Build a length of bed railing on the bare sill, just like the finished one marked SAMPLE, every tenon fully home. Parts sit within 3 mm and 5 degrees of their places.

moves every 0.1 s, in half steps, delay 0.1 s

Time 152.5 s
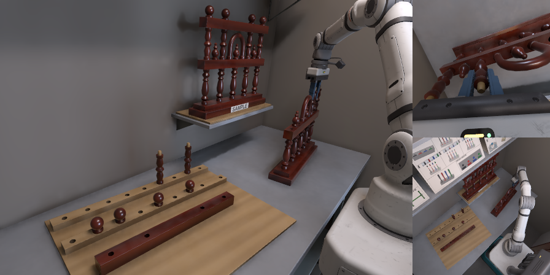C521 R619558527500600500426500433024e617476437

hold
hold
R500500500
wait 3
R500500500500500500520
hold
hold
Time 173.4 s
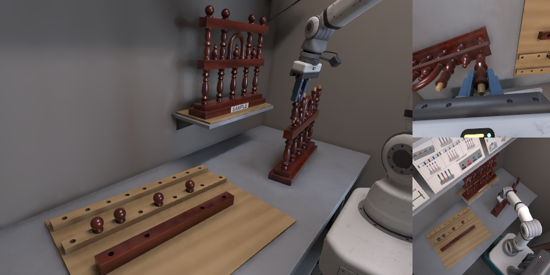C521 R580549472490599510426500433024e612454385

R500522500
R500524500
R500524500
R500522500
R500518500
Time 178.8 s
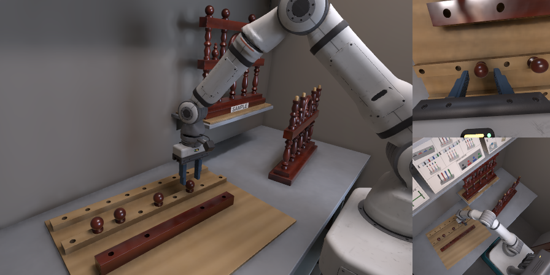C521 R492612433500600500426500433048e549485405

R501526499
R500514500
hold
R500500500
hold
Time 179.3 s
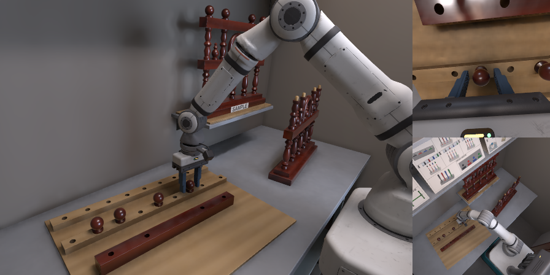C521 R492618433500600500426500433048e547488406

R500498500500500500460
R500500500500500500460
R500500500500500500460
R501500499500500500460
R500498500500500500464
hold
R500496500
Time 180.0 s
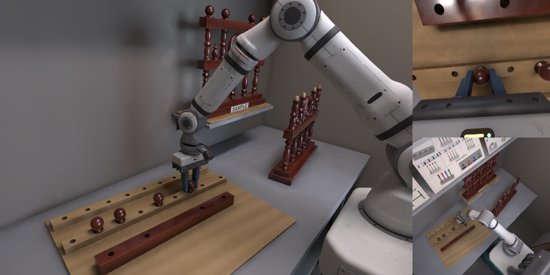C521 R492618433500600500426500433030e547488406

R500482500
R501468499
R501472499
hold
hold
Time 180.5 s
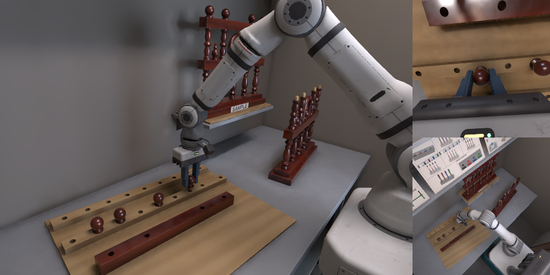C521 R492613433500600500426500433030e549486405

hold
R513488496
R529476487
R558466475
R585466463
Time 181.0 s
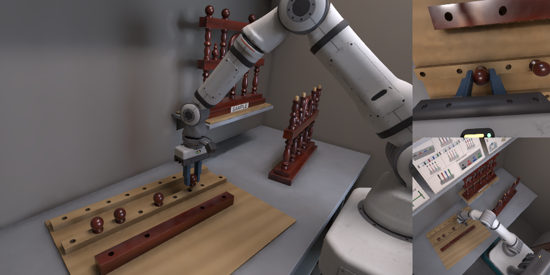C521 R494611432500600500426500433030e551483404

R598468460
R594472461
R572484470
R548496478
R523502490
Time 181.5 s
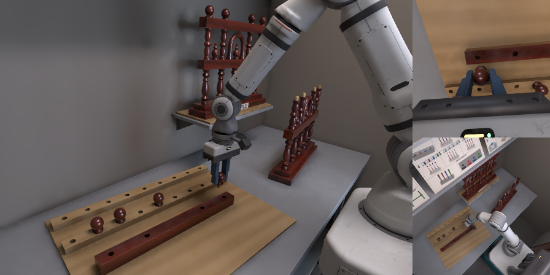C521 R516604423499600500426500433030e566470398

R507502496
hold
hold
R500506500
R499514499
R499520499
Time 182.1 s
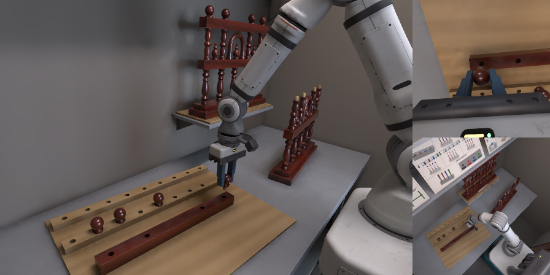C521 R519604421500600500426500433030e567469397

R499522499
R501524499
R500524500
R500522500
R500520500
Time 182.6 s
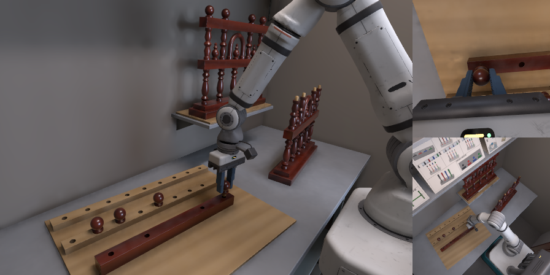C521 R519610421500600500426500433030e563472399

R500520500
R500518500
R500510500
R500506500
hold
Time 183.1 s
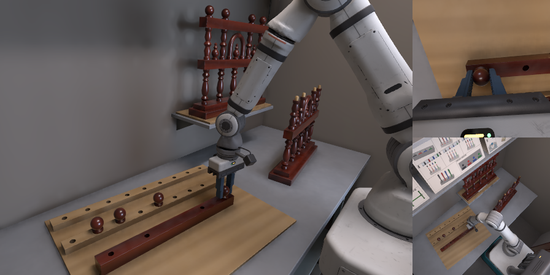C521 R519614421500600500426500433030e560474400

hold
R500500500
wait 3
R500500500500500500517
hold
hold
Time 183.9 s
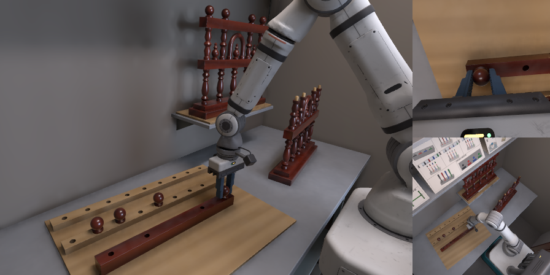C521 R519614421500600500426500433030e560474400

hold
hold
hold
R500494500
R500478500
R493458498
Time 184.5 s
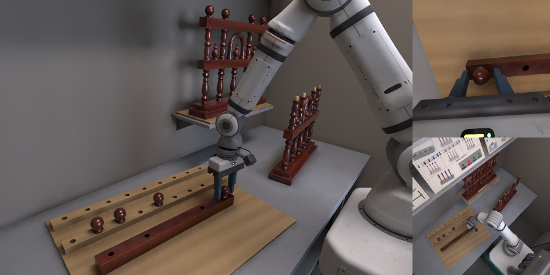C521 R519614421500600500426500433047e560474400

R473438494
R440438490
R402460483
R375486478
R362508476
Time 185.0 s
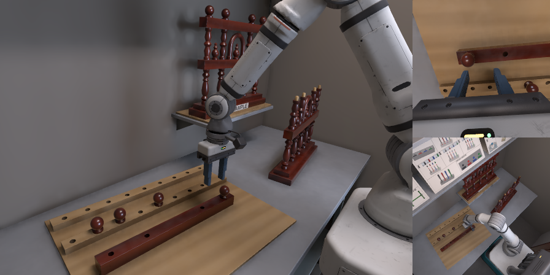C521 R507602419500600500426500433047e562471395

R365516476
R378520478
R399522483
R430522488
R458518492
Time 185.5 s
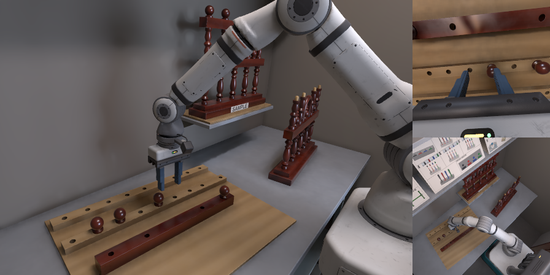C521 R475605413501600500426501433047e544486393

R482508498
R494502500
hold
hold
R501512501
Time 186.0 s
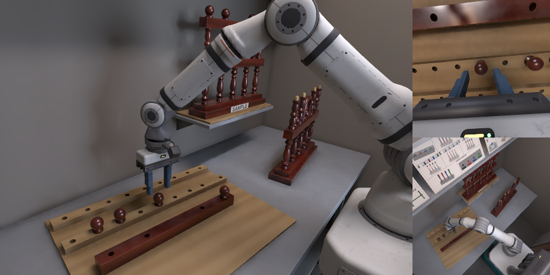C521 R470608412500600500426500433047e540491393

R501524501
R500538500
R500542500
R500536500
R501526501
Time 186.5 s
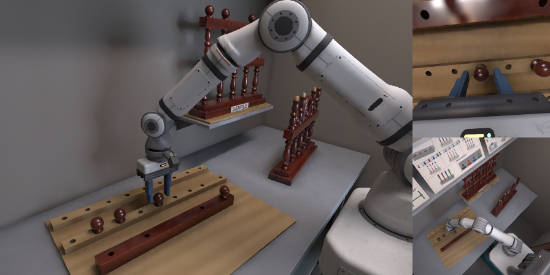C521 R470615413500600500426500433047e537494394

R500514500
hold
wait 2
R500498500500500500460
R500500500500500500460
R500500500500500500460
